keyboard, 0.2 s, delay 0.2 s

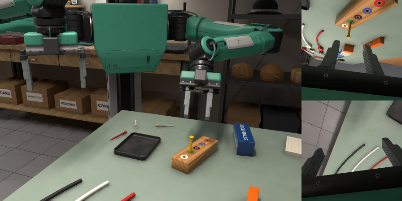R -224 164 612, 0 100 0, 97 0 26, 110. L 126 256 658, -16 70 -69, 98 2 -21, 45. Camera 377, 0 32 95, 100 0 0

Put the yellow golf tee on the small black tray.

L> a1 f2 s1 e1
